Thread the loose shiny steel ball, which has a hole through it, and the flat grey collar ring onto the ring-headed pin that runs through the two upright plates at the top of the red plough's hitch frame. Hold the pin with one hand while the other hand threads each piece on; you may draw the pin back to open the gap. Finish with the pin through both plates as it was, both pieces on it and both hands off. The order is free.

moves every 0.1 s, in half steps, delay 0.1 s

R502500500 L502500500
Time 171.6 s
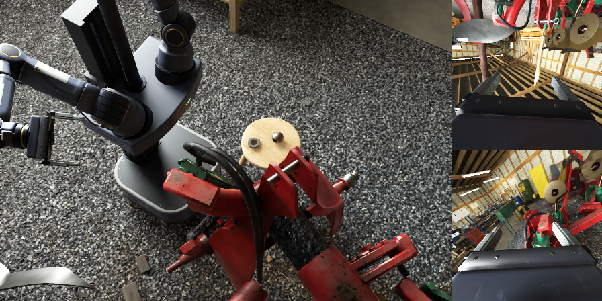C563 R403752389599507492490540409110e328766468 L506744513509507401600502509110e424735566

L506518499505500505500
L511546495516498513496
L518578491526494520500
L524606490536492528497
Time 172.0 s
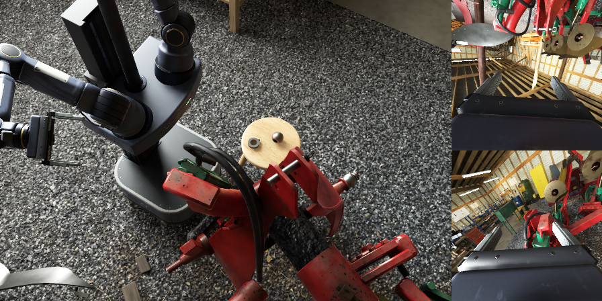C563 R403752389599507492490540409110e328766468 L508751513510515402599507511106e425734566

L529620491538488530500
L529622493538486530497
L530620495538486528500
L530622495537484524497
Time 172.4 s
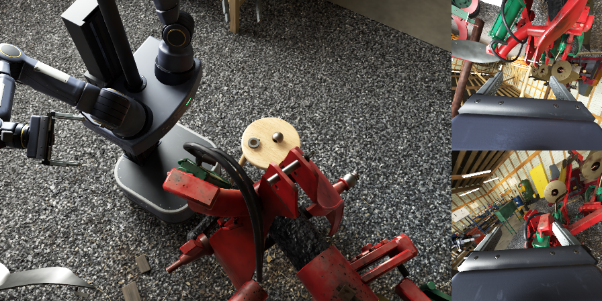C563 R403752389599507492490540409110e328766468 L513776511511543410594524523100e431731562

L530622497536482520500
L528620497533482518497
L531618499531480517500
L531618499529480516500
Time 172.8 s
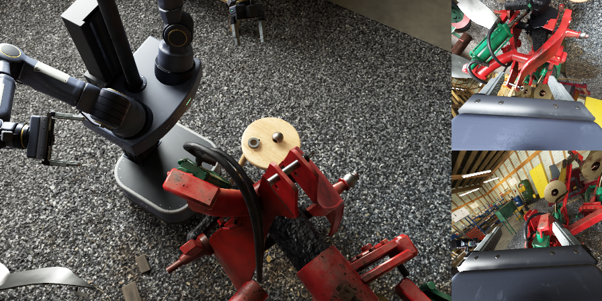C563 R403752389599507492490540409110e328766468 L519802510513566426586530541094e441728560

L529616499528480512500
L527616500525480510495
L527616500523480509500
L527616501522480507497
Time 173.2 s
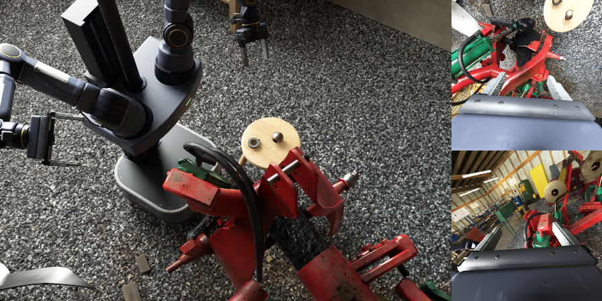C563 R403752389599507492490540409110e328766468 L525828510516580442576528559089e459727561

L525618502522478505500
L523616502519478503497
L523614502517480502500
L521614503517480502497
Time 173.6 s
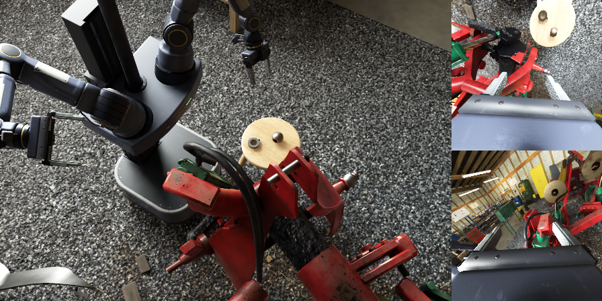C563 R403752389599507492490540409110e328766468 L531853510520588457565521573083e483733560

L521614503516478500500
L521614503514478499500e614592494
L519616503512480497500e609606498
L517614504511480495500
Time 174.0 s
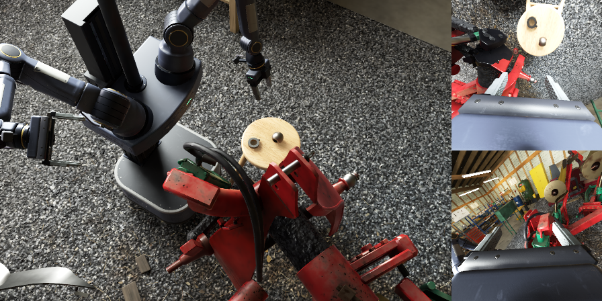C563 R403752389599507492490540409110e328766468 L535878510525592470553513584080e509749558

L517614504511480493500
L517614502509482494500
L515614502507482494500
L513614503504482493500
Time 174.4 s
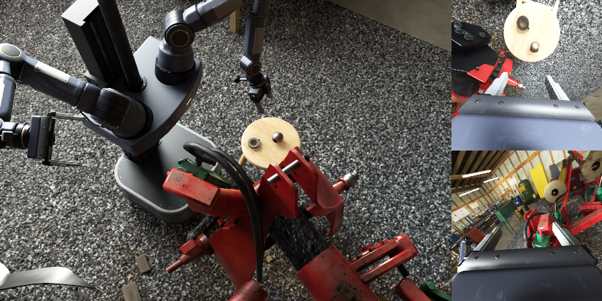C563 R403752389599507492490540409110e328766468 L539903511532593481541505591080e528775557

L513612503504482491500
L515612502504484491500e518628491
Re500500500 L516600500502488493500e509606485
L516576498501492496500
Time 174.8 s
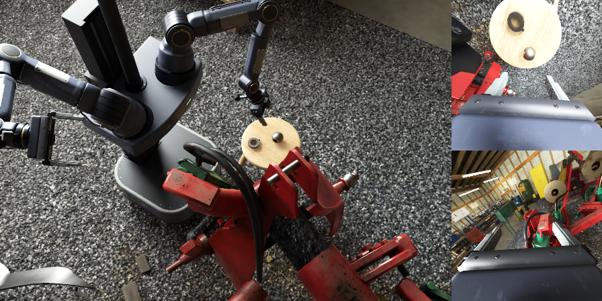C563 R403752389599507492490540409110e328767468 L542927511539591488529500596080e535804556

L512544499500496498500
L504520499
hold
hold
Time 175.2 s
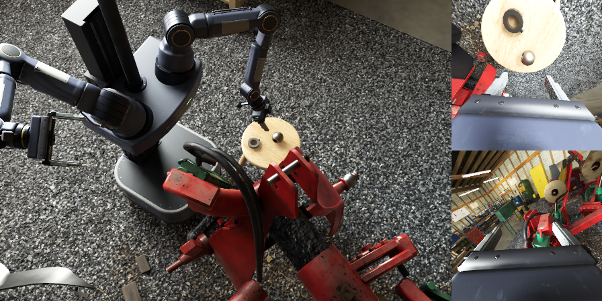C563 R403752389599507492490540409110e328766468 L544936511540591489527500596080e535815555

hold
hold
L511520501502510501500
L521546503503524505500
L530572505504538509500
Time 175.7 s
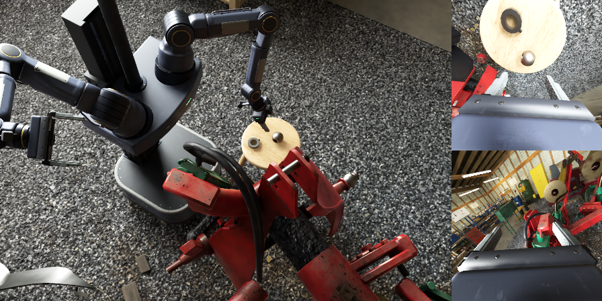C563 R403752389599507492490540409110e328766468 L546939511539591488532499595080e535816554

L536586505505544511500
L531578501504534507500
L524562496501520504500
L511532495500508502500
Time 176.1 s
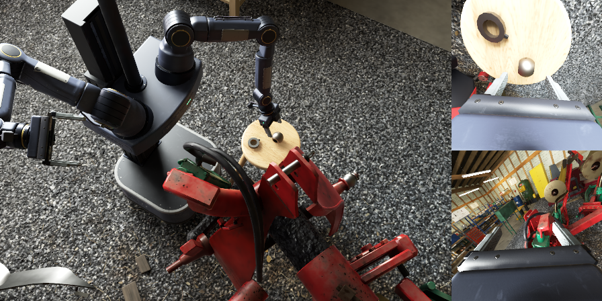C563 R403752389599507492490540409110e328766468 L552956511529594481555499583080e535825549

L504508499
hold
hold
hold
hold
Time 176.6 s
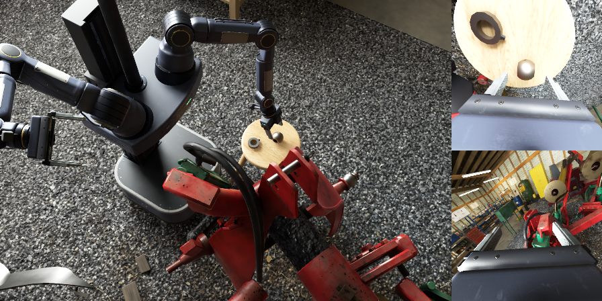C563 R403752389599507492490540409110e328766468 L554958511528594481557500582080e534829547

L503512497
L507524494
L508536492500502500500
L510538491
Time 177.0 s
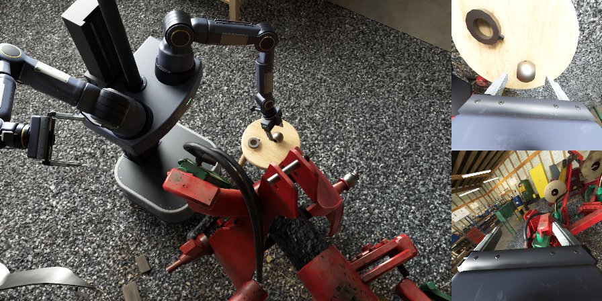C563 R403752389599507492490540409110e328766468 L555962510528594481557500582080e533832546

L510538491
L510536491
L509528494
L507520494498500500460
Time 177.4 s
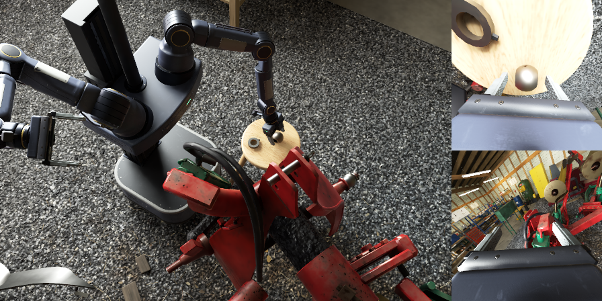C563 R403752389599507492490540409110e328766468 L557970508528594481558500582080e531839542

L503510497498500500460
L502502500500500500460
hold
hold
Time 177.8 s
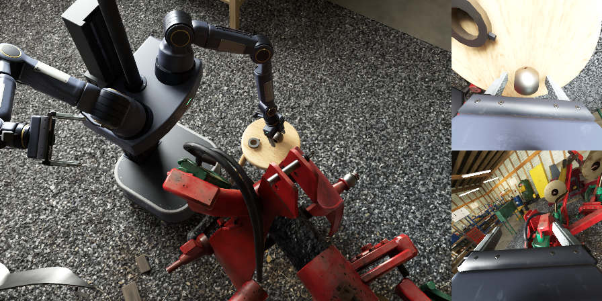C563 R403752389599507492490540409110e328766468 L558972508528594480558500582076e530843540

L498500500500500500460
L498500500500500500460
L498500500500500500460
L498500500500500500490
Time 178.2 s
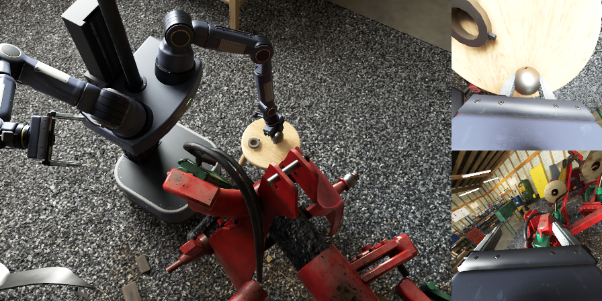C563 R403752389599507492490540409110e328766468 L558972508528594480557500582044e530842540

L498500500500500500490
L498500500500500500490
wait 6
R518504516489496505500 L500474500498502500500
R543510531476490510494 L497444497499506502500
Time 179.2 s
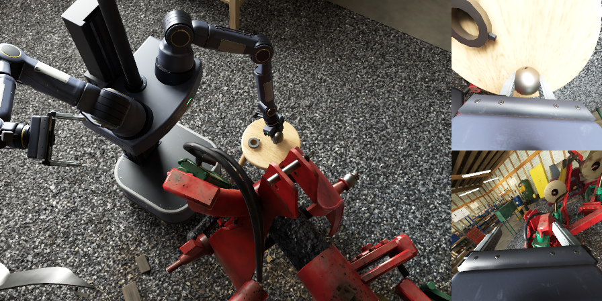C563 R404752389599507492490539409110e328766468 L557972508528594480558500582044e530842540

R565516548464484513500 L498412490495514505500
R582522558456478515490e492508483 L489390480492522510500
R588526563452476516500e492506475 L485380473489532513500
R588528563450476516497e495500470 L479380466487540516500
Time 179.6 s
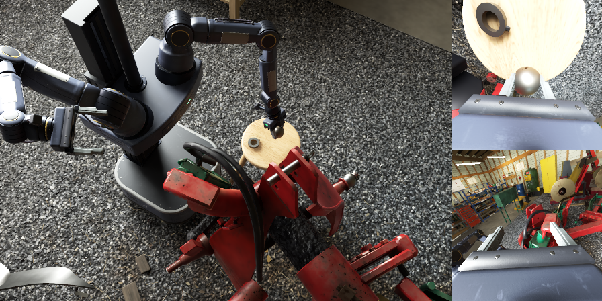C563 R419756400599517502500512401100e327767466 L555953505520594473567507574044e535827544

R590530564450476516500e498492467 L472382462483544516500
R588530563452476514496e502486460 L469388458481546515500
R588534565450474514500 L467384457479550514500e494430532
R583536562451474512496 L465388459477552514500e490438533
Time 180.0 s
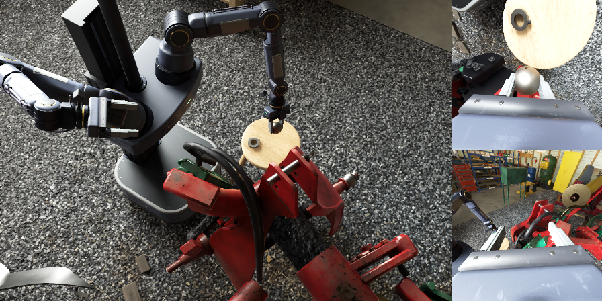C563 R438762413595530511518477405093e327766459 L550929496498591459585522547044e537805548

R583540560453472512500 L465386459476552510500e489448530
R585544559453470512496 L464384455471554509500e488452526
R585546559453470512500 L463384458471552507500e487460524
R583548560453468510497 L463382460468550506500
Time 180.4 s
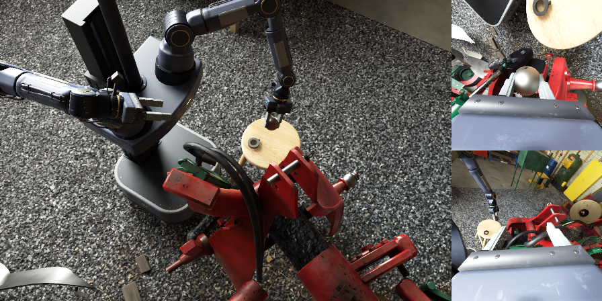C563 R456771426588544517540449424085e331758447 L542905487474582449594534507044e534793554

R580550556455468509500 L464382462466548504500
R577552553456468507496 L464384464466546502500
R578558555456464507500 L464384464465546500500
R573560552458464504500 L465386466463544499500
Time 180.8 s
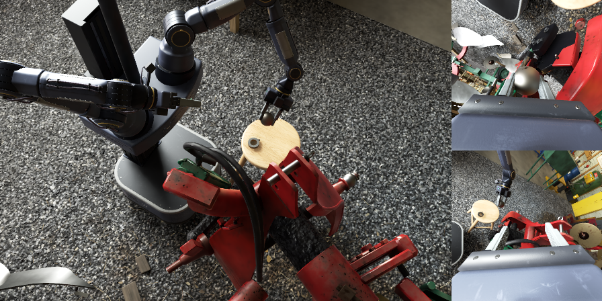C563 R474783438580556521559431457078e347744435 L535881479453568444588532466044e531786558

R575564552458462504500 L465382467460542498500e491486515
R570566549460462504500 L466384471460538498500e493490514
R572570548459460502500 L466380469458538496500e494490510
R569572547461460499500 L464384472457536494500e495490505
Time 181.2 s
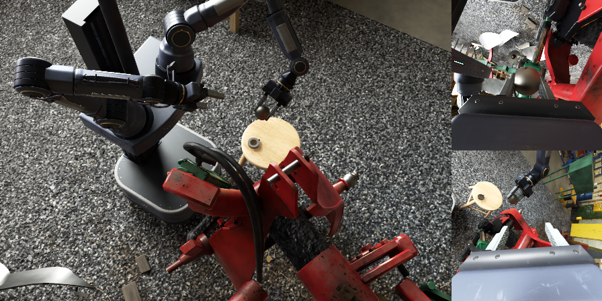C563 R490797449572565524568426498078e371732427 L528856472437553443573516434044e529782560

R567574545463460499500 L462388470457534494500e497492503
R564574542465460498500 L460398471459530494500e498494500
R554564534470466497500 L460428471470522495500e501500496
R539546523479474497500 L463464476483512496500
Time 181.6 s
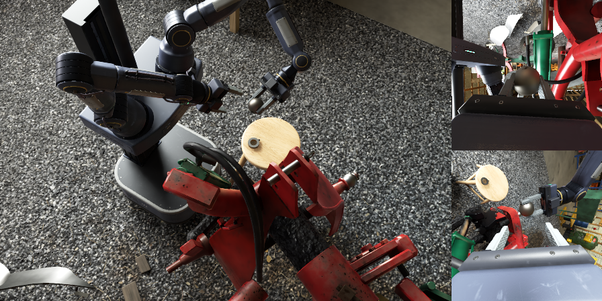C563 R504813459565572526562431537078e400727427 L520834466426540445556490418044e528779561

R519524512487486499500 L473482484491506498500
R505506503496496499500
hold
hold
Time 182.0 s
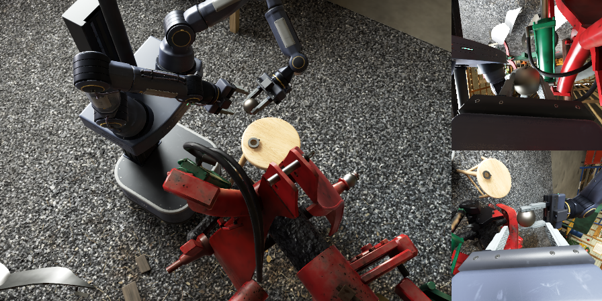C563 R508817461563573526557433548078e411728428 L516831463425538446552484416044e528779560

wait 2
R496498499
L496498499
R496498499
hold
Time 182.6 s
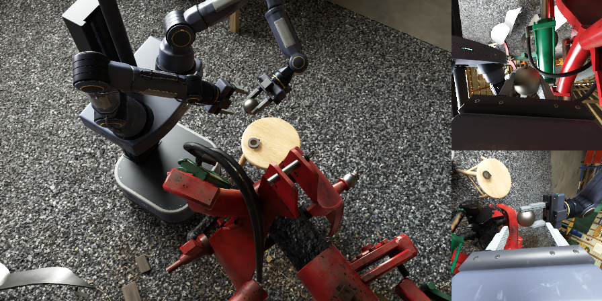C563 R508817461563573526557433548078e410728427 L516832463425538446552485416044e529779560

hold
R507512502
R518526506
R527538510
R534544512
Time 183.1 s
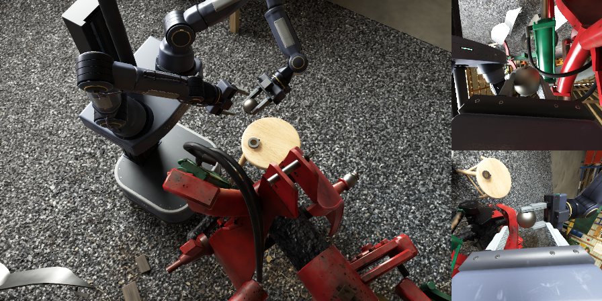C563 R510820462563573526557433548078e414728428 L516831463425538446552485416044e529779560

R534544514
R532540515 L498498500499500502500
R525530510500500500500
R518522508 L496496501500500500500
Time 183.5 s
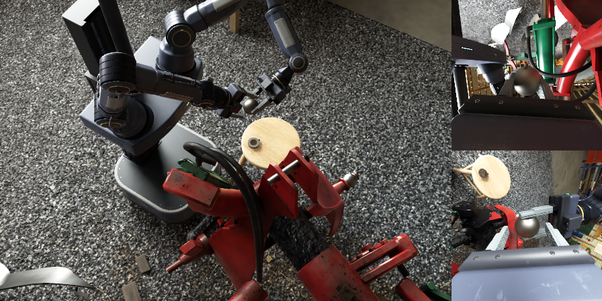C563 R518830465563573526557434548078e428732430 L516832463425537446552485416044e529779560

R510514506 L496496501
R503508503
R500502502
hold
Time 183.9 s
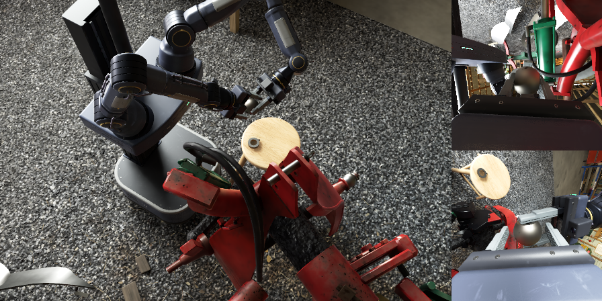C563 R521833466563573526558434548078e433733431 L516831464425538446552485416044e529779560

hold
R498498499500500500460
R498498499500500500460
R498498500500500500460
R498500500500500500460
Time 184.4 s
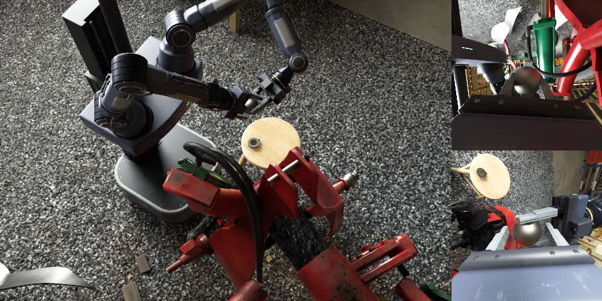C563 R521833466563573526558434548073e434734431 L516832464424537446552485416044e529779560

R496500499500500500460
R496500499500500500490
R496500499500500500490
R498500499500500500490
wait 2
R496500499
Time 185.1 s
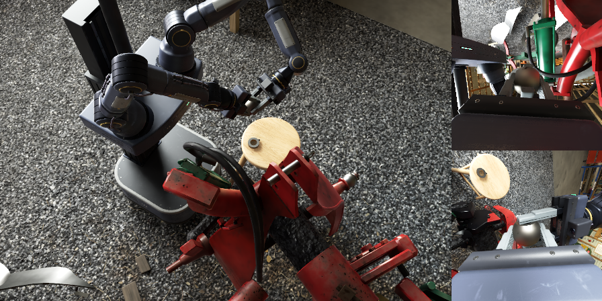C563 R521833466563573526557434548050e434734431 L516832463425538446552485416044e529779560

hold
hold
L498496500500500500518
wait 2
L498498500
hold
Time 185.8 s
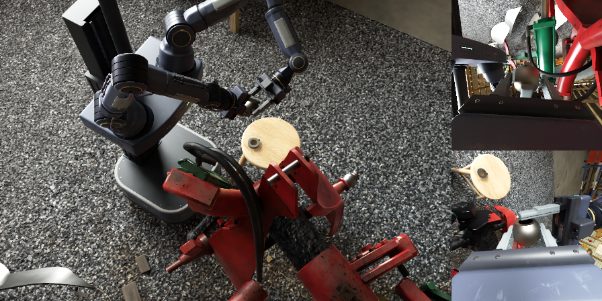C563 R521834466563574526558434548050e434734431 L516831463424537446552485416062e528779560

hold
L500498502
L508494506
L518488514
L526484520
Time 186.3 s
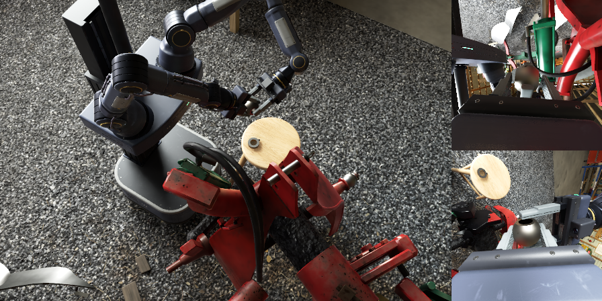C563 R521834466563573526558434548050e434734431 L517831464424537446552485416062e528779561

L535480526
L543476533
R486490493501502498500 L555478532495498495500
R467480482504508493500 L570484524487496489500
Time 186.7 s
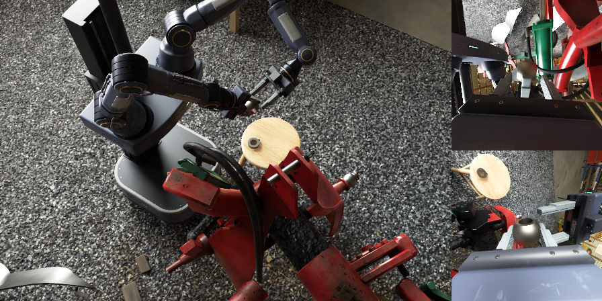C563 R521834466563573526558434548050e434734431 L525827470425537446552485416062e527778562

R445468462507520486500 L578490507478492479500
R429458439509534479500 L589492492470488470500e510532506
R435454428510544475500 L587492476467486465500e511536503
R454454423510552473500 L582490465464484464500
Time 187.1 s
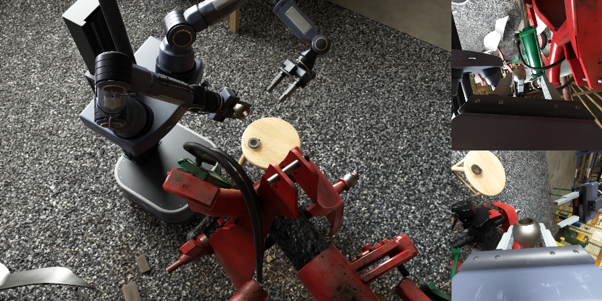C563 R511828458572566520557426537050e421729429 L542825472433539436553465423062e528781564

R483454422506556476500 L570484450464484462500
R506454426505556478500 L557480440464484464500
R527450427502558477500e514496532 L544472427464484464500
R543450432501556479500 L530466420464482464500
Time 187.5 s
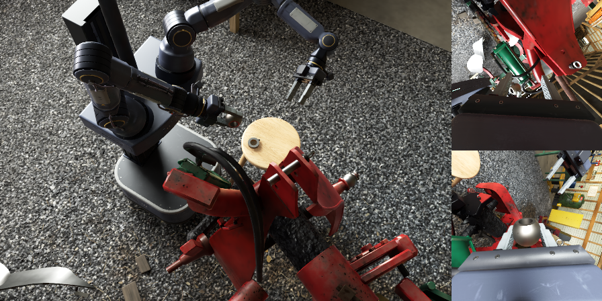C563 R507818442586551492552415510050e411726434 L558822463452535420547433442062e530787563

R557446432499558480500 L519458409464482464500
R567442436500558482500 L509454405466482463500
R571440437500556482500 L501450403466482463500
R573438437500556484500 L496446402464480464500e514540474
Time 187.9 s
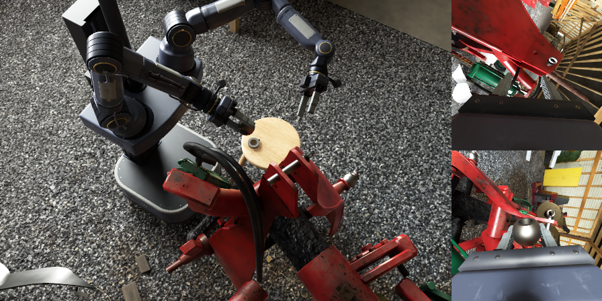C563 R518808428581539456539408491050e419726443 L563814444470524408532411467062e532791560

R563444439503552487500 L497450412467480465500e515548469
R547454447504542491500 L499458428471482468500e513546468
R531464451504532493500 L500468440479486472500e510542467
R520478456505522495500 L501478452485490481500e508536467
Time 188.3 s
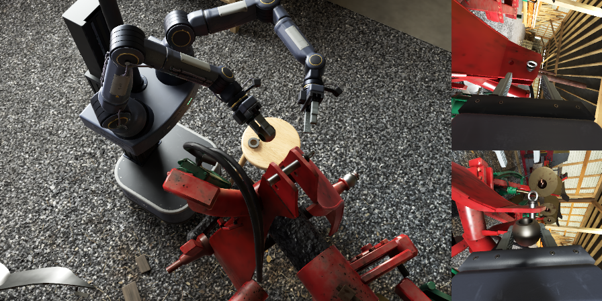C563 R532797415562534429525406477050e432730451 L564804426487506401510401492062e535800554

R511488468503512497500 L500488467491494488500e507522469
R503496487 L499496486
R498496499
hold
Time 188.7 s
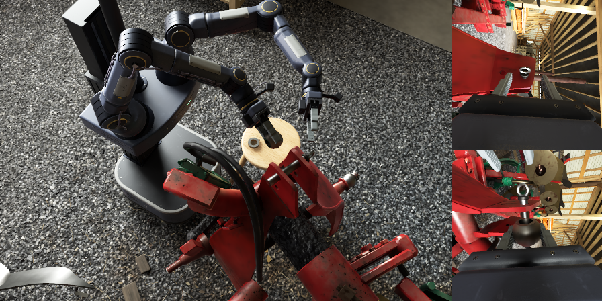C563 R535795408555535424520406472050e436733450 L565802419493500400500400500062e536805549

hold
hold
L496498499
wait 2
L489500482
L485504465
